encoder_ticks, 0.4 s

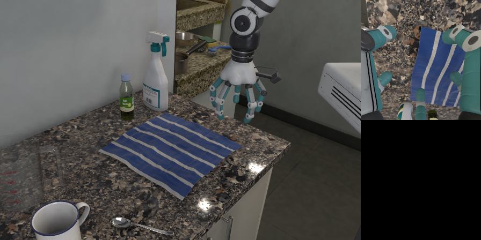R joints -56 30 122 0 29 -34, 302 365 121, 0 0 -100, -1 100 0, 108, tips 0 -66 147, 57 -18 147, 35 48 147, -35 48 147, -57 -18 147. Torso joints 835. Camera -525 635 583, 85 -12 -51, -11 -99 4
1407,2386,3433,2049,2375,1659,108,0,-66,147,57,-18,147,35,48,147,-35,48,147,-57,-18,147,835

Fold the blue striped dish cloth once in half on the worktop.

1406,2443,3449,2049,2300,1660,77,0,-53,147,39,-12,147,24,34,147,-24,34,147,-39,-12,147,835
